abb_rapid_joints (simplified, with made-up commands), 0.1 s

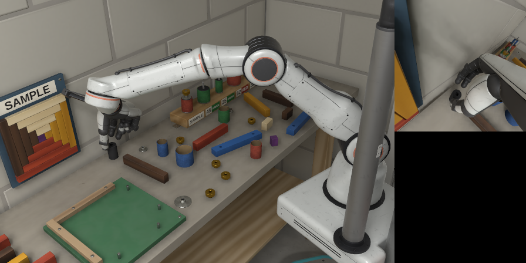R joints -52 42 63 -67 89 95, 626 484 73, 21 17 -96, 61 -79 0, 45, tips 21 34 177, 34 99 178, 9 100 178, -14 57 93, -30 55 84. Torso joints 410. Base. Camera -517 894 832, 71 -46 -54, -57 -82 -5
MoveAbsJ [-52.3,42.4,63.5,-67.4,88.5,95.5], v10, fine, tool0;
g_MoveTo 44.9;
Set_thumb [21.3,33.5,176.6];
Set_index [33.8,99.4,177.5];
Set_middle [8.8,100.0,177.6];
Set_ring [-14.0,56.9,93.4];
Set_little [-30.0,55.3,84.3];
Set_torso [409.6];
Set_base [0.0,0.0,0.0];

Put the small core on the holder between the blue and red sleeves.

MoveAbsJ [-52.2,42.9,65.2,-67.0,86.3,97.8], v150, fine, tool0;
g_MoveTo 44.7;
Set_thumb [21.3,32.5,176.6];
Set_index [33.8,100.5,177.5];
Set_middle [8.8,99.7,177.6];
Set_ring [-14.1,57.0,93.6];
Set_little [-30.1,55.5,84.0];
